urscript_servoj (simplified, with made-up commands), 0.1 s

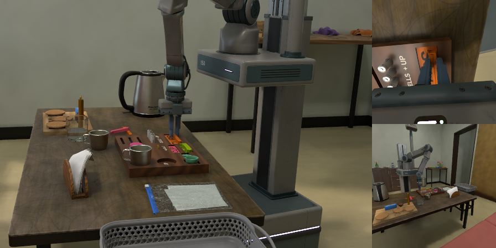R joints -30 68 -18 136 143 27 -23, 330 48 43, 0 0 -100, -99 16 0, 10. Torso joints 439. Base. Camera 985 1555 512, -41 -88 -26, -91 41 4
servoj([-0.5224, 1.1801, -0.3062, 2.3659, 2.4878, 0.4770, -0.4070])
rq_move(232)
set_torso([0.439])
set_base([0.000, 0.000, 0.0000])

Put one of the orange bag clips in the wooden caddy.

rq_move(197)
set_base([0.000, 0.000, 0.0005])
